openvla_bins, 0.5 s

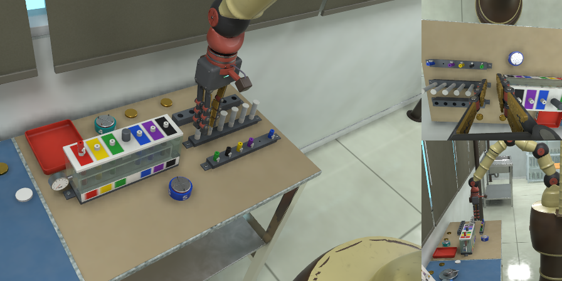R -9 -46 963, -17 71 68, -74 36 -56, 24. Camera 782, 16 -71 -69

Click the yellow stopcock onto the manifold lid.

196 138 185 126 141 141 46
